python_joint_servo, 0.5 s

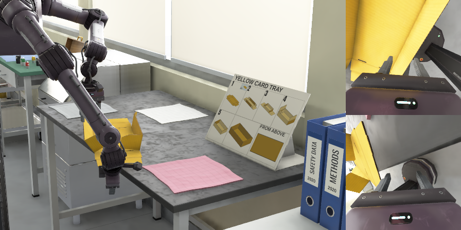R joints 47 50 -109 51 -22 52 -76, 382 -329 752, -2 71 -70, 1 -70 -71, 72. L joints 72 18 -109 106 -71 -24 110, 312 28 890, 0 0 -100, -92 -39 0, 58. Torso joints 859. Base. Camera 342 -2146 1523, 14 95 -28, 99 -14 0
right.servo_j([0.817, 0.879, -1.908, 0.888, -0.379, 0.904, -1.335])
right.gripper.move(0.072)
left.servo_j([1.250, 0.317, -1.901, 1.855, -1.237, -0.411, 1.917])
left.gripper.move(0.058)
torso.move(0.859)
base.move(0.000, 0.000, 0.000)

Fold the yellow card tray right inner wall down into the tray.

left.servo_j([1.238, 0.265, -1.966, 1.817, -1.177, -0.426, 1.671])
